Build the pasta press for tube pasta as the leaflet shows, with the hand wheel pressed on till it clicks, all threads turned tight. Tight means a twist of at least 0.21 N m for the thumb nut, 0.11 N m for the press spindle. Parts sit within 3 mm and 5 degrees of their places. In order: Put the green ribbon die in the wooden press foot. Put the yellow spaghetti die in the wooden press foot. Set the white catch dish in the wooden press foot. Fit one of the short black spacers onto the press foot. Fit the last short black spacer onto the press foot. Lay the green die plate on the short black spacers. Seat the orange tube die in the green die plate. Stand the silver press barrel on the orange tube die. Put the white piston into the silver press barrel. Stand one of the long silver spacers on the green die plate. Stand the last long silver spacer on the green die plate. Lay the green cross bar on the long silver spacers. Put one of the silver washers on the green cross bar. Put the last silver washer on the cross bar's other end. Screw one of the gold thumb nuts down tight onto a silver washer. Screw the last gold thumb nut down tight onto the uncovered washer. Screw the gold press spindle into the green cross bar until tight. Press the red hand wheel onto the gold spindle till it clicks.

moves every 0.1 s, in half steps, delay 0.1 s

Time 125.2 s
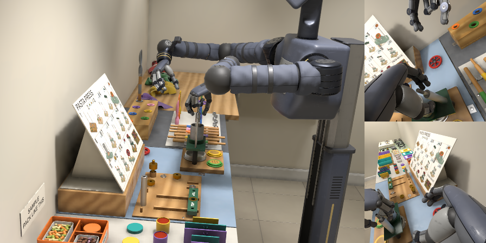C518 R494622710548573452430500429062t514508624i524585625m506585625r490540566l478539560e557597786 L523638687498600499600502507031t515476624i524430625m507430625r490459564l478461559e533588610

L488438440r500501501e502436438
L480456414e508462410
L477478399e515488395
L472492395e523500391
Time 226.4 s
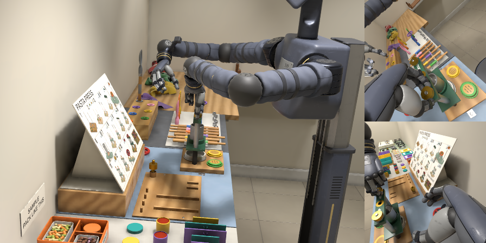C518 R493622710548573452430500429062t514508624i524585625m506585625r490540566l478539560e557597786 L521633657500600500481500402022t516471624i524434625m506435625r490459557l478459552e546584562

hold
Lr499499499
L501498498500504500500t501473490i498515495m499513495
L501498498500518500500t502467486i498518494m499516493
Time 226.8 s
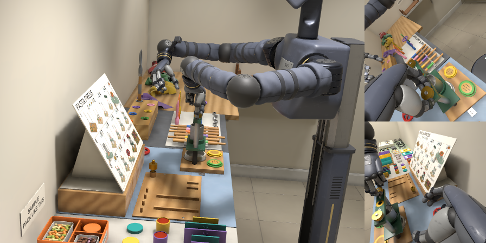C518 R494622710548573452430500429062t514508624i524585625m506585625r490540566l478539560e557597786 L521633656500600500476500403022t516471624i524434626m506435625r490458556l478458551e546585562

L500498500498534499500t502466486r500499500
L500498500498546499500t503466485i497519493e480506535
L502498501500550500500
L502500501499548502500
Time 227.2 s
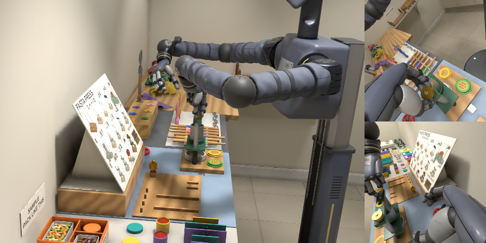C518 R493622710548573452430500429062t514508624i524585625m506585625r490540566l478539560e557596786 L521633656501600500454500411021t516470624i525434625m506435625r490457556l478458551e543587567

L501498498500540500500
L501498498500524500500
hold
hold
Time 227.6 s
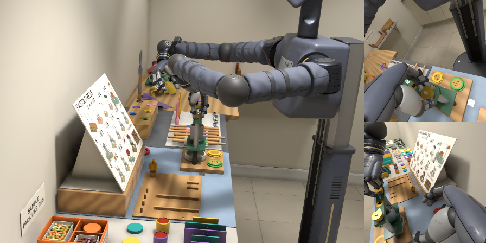C518 R493622710548573452430500429062t514508624i524585625m506585625r490540566l478539560e557596786 L520633657500600500431500427021t516470624i524434625m505435625r490457556l478458551e540588574

hold
Lt501467485m500516493
L503498500500512500500e493492512
L501498498500534500500
L500498500500550500500
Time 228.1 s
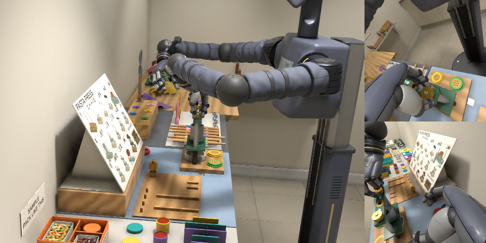C518 R493622710548573452430500429062t514508624i524585625m506585625r490540566l478539560e557596786 L521633657500600500428500430021t516470624i524434625m505435625r490457556l478458551e539587575

L502498501500558500500
L503498500500562500500e482494557
L501498498500564500500
L501498498499562502500e486482555
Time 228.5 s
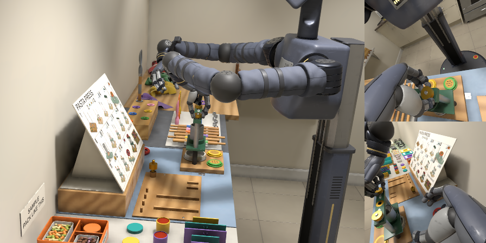C518 R493622710548573452430500429062t514508624i524585625m506585625r490540566l478539560e557596786 L520633657500600500406500465020t517470624i524434625m505435625r490457556l478458551e536587585

L501498498497556500500t498467485e489464547
L502498497497540500500
L501498496500518500500
hold
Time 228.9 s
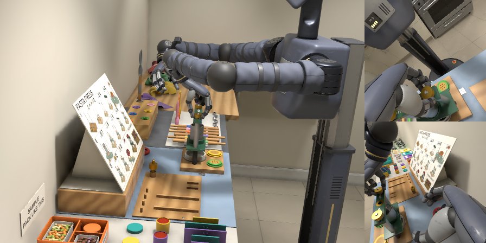C518 R494622710548573452430500429062t514508624i524585625m506585625r490540566l478539560e557597786 L521633657500600499400500504020t519470624i524434625m505436625r490457556l478458551e533582595

L501498496500502500500t494467485m501514494
hold
hold
hold
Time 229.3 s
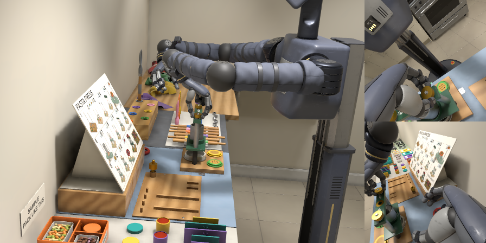C518 R494622710548573452430500429062t514508624i524585625m506585625r490540566l478539560e557597786 L521633657500600500400500507020t519470624i524434625m505436625r490457556l478458551e533583595

Lt496482494i499510497m500507497
Lt500499500i499500500m500501500
Lt500501500i500498500m500499500
Lt500502500i500497500m500497500
Lt499503500i500497500m500496500
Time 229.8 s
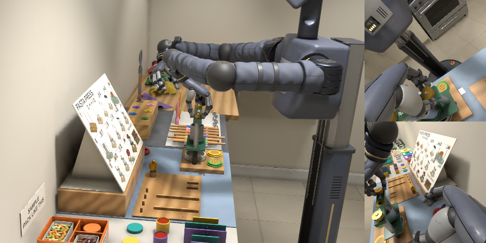C518 R494622710548573452430500429062t514508624i524585625m506585625r490540566l478539560e557597786 L521632657500600500400500507025t520473625i523432626m505434626r490457556l478458551e533582595

Lt498508500i500493500m500493500r500501502l500501501
Lt497507500i500496500m501493500r500500504l500501504
Lt497504500m501496500r500501504l500501503
Lt497501500r500503504l501501505
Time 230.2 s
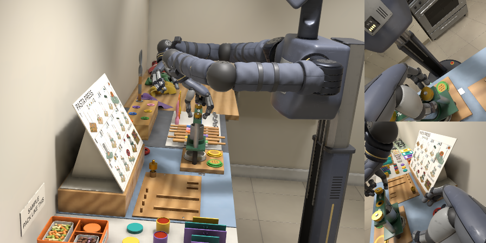C518 R494622710548573452430500429062t514508624i524585625m506585625r490540566l478539560e557597786 L521632657500600499400500507038t518480625i524426626m505427625r490458559l478459554e533582595

Lr500502504
L500500500500496500500r500502503l501501504
L500500500500492500500r500500502l500500502
L500500500500474500500r500500502
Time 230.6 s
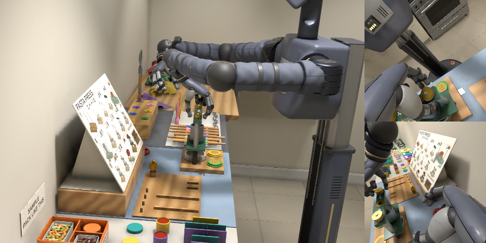C518 R494622710548573452430500429062t514508624i524585625m506585625r490540566l478539560e557597786 L521632657500600499400500505039t515480625i524426626m506426625r490460564l479461558e533582595

L501500498500446500500l500500501e508500453
L501500498500422500500r500500502
L500500497502406501500
L502498497502400501500e531496408
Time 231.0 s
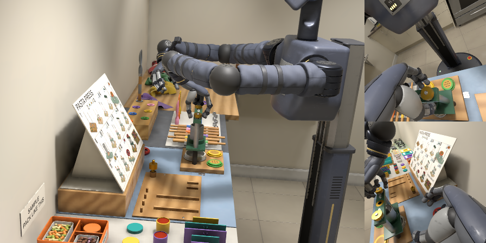C518 R493622710548573452430500429062t514508624i524585625m506585625r490540566l478539560e557598786 L520633657500600499408500460039t515480625i524426626m506426625r490460566l478461560e535583586

L502500497500400500500
L501500498502404501500
L502500501503412500500e535478434
L502498501503436500500
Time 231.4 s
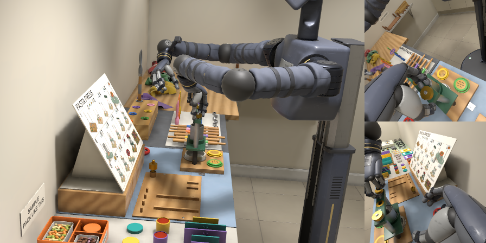C518 R494622710548573452430500429062t514508624i524585625m506585625r490540566l478539560e557597786 L521633656500600499459499409039t515480625i524426626m506426625r490460566l478461560e542582568

L500498500503470500500
hold
L500500500500500500500
hold
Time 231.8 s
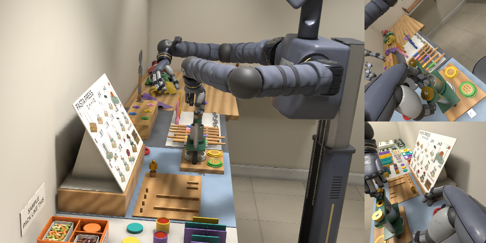C518 R494622710548573452430500429062t514508624i524585625m506585625r490540566l478539560e557597786 L521632657501600501480501402039t515480625i524426626m506426625r490460566l478461560e546579562

hold
Lt500494500i500506500m500505500
hold
Lt500494500i500506500m501505500
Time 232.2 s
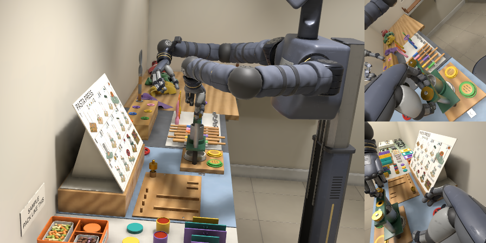C518 R494622710548573452430500429062t514508624i524585625m506585625r490540566l478539560e557597786 L521632656500600501479501402033t515477625i524430626m506429626r490460566l478461560e546579562

Lt500495500i500506500m501505500
L500500500t500495500i500501500m500505500
Lt500499499i500502499m500501499
Lt501486495i499508497m499506497r500499498l501500499
Lt502476491i498514496m499511495r500500497l501500497
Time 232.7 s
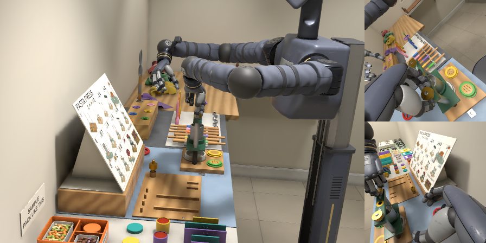C518 R494622710548573452430500429062t514508624i524585625m506585625r490540566l478539560e557597786 L521632657500600501479501402025t515473625i524433626m506433626r490460566l478461560e546579562

L500500500499508502500t502475491m499512495r500500497
L500498500499524502500t502477492m500511496r500500497l501500497
L499498502500536500500i498513496r500500497
L499500502500544500500r500500497l500500498
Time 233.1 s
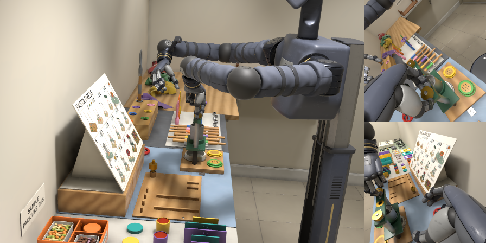C518 R494622710548573452430500429062t514508624i524585625m506585625r490540566l478539560e557597786 L521633656500600500471500404022t516470624i524434625m505434625r490460563l479461557e545580563

L500498500499546502500t500474490i498515495m500511495r500500497l500500498
L501498498499542502500t498470488i498517494m500512495l500500498e483502532
L503498500500530500500t497468486i498519493m500513494r500499497l500499498
L503498500498514499500t495469486l500499498
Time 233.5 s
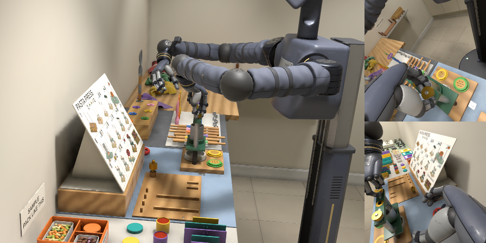C518 R493622710548573452430500429062t514508624i524585625m506585625r490540566l478539560e557597786 L520633657499600500442500418020t522470624i524434625m505436624r490460559l479461554e541582570

Lt493468486
L504498498500502500500m501511495r499499499l500499499
Lt491469486l500499499
hold
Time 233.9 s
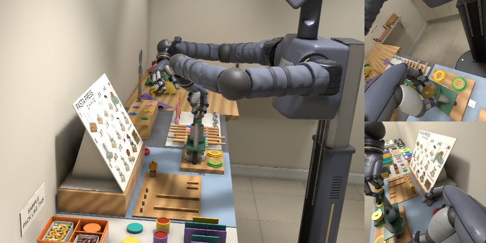C518 R493622710548573452430500429062t514508624i524585625m506585625r490540566l478539560e557597786 L520633657500600500438500422020t523470624i524434625m505437624r490459557l478459552e540583572

Lt494483495i498510498m500506498
Lt501500500i499500500m499500500r501500500l500501500
Lt501501500i500499500m500499500
Lt500502500i501498500m500498500
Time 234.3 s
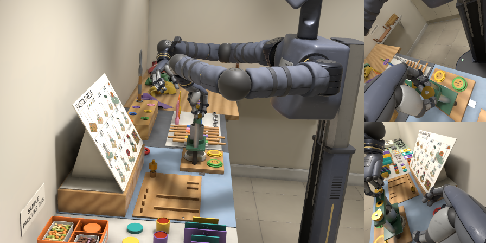C518 R493622710548573452430500429062t514508624i524585625m506585625r490540566l478539560e557597786 L520632657500600500438500422021t522471624i524433626m505436625r490459557l478459551e540583572

L502500497t499503500i501497500m500497500
Lt497507500i500493500m500493500r499501502l501500502
Lt495507500i499496500m501492500l501501503
Lt494505500r500501506
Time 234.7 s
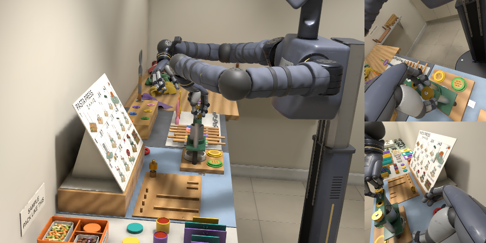C518 R494622710548573452430500429062t514508624i524585625m506585625r490540566l478539560e557597786 L521632657500600500437500422030t522475624i525429626m505432625r491459557l478460552e540583572

Lm501498500r500500504l500501505
Lr500500503
L500500500500498500500t498500500r500500502l500500503
L500500500500492500500r500500502l501500502
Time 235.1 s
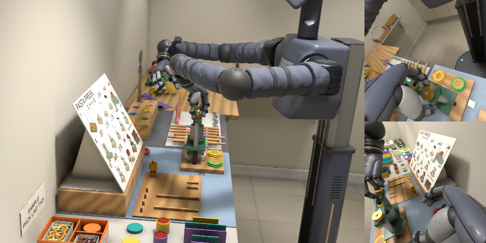C518 R494622710548573452430500429062t514508624i524585625m506585625r490540566l478539560e557597786 L521633657500600500437500422039t516480624i524427626m506426625r490460562l478461557e540583572

L500500500500476500500r500500502
L500500500500456500500r500500502
L501498498500438500500e525480454
L501498498500426500500
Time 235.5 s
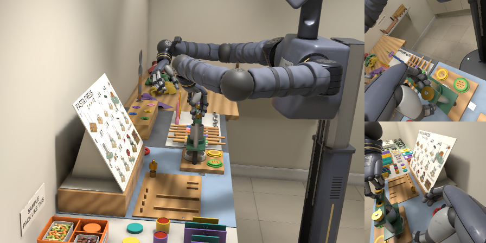C518 R493622710548573452430500429062t514508624i524585625m506585625r490540566l478539560e557597786 L521633657500600500448500415039t515480624i524427626m506426625r490460565l479461559e542582568

L503500500500426500500e526458462
L503500500502430501500
L502498501502448501500
hold
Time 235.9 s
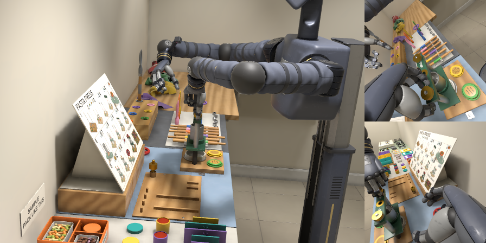C518 R494622710548573452430500429062t514508624i524585625m506585625r490540566l478539560e557597786 L521633656500600499506499400039t515480624i524427626m506426625r490460566l479461559e548573559

L500500500
hold
hold
Lt500496500i500506499m500504500
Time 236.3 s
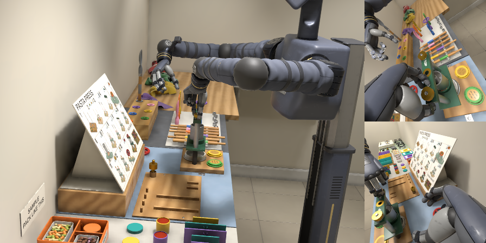C518 R493622710548573452430500429062t514508624i524585625m506585625r490540566l478539560e557597786 L521632657500600500515500401039t515480624i524427626m506426625r490460566l479461559e549572559

hold
Lt500496500i500505500m500504500
Lt500497500i500504500m500504500
Lt500497500i500504500m500504500
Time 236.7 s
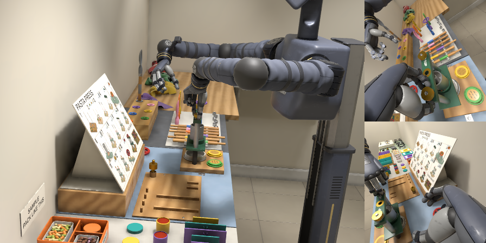C518 R494622710548573452430500429062t514508624i524585625m506585625r490540566l478539560e557597786 L521632657500600500515500401030t515476624i524432625m506430625r490460566l479461559e549572559

L500500500500498500500t500497500i499500500m500504500
Lt500496500i500499500m500504500
Lt500501500m500504500
Lt500495499i500504499m500502499
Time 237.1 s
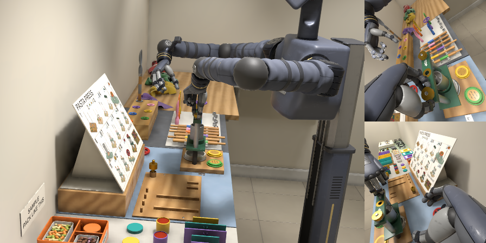C518 R494622710548573452430500429062t514508624i524585625m506585625r490540566l478539560e557597786 L521632657500600500516500401025t515474624i524433625m506434625r490460566l479461559e549572559

Lt501485496i499509498m500506497r500499498l500500498
L501500498t501484496r500500497
Lt501483495i499508498m500507497r500500497l501500497
L500500500501512498500t502483495m500508497r500500497
L498500499501530498500i498509498r500500497l501499498
L498498499500544500500r500500497l500500498
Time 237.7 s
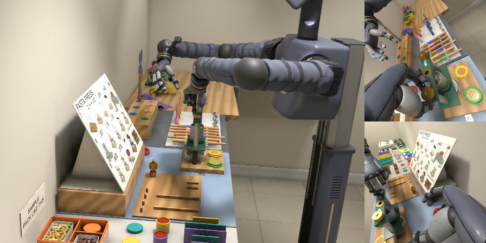C518 R494622710548573452430500429062t514508624i524585625m506585625r490540566l478539560e557597786 L521633657500600500513500401022t515472624i524435625m506435625r490460562l479461556e549573559

L500500500500554500500t499482495i498510497r500500497l500500498
L501500498500556500500t497480494i499513496m500509497l500500498e480520530
L501500498500552500500t495478492i499514495m500509496r500499498l500499498
L504500498500538500500t493477491i499516495m500510496l500499498
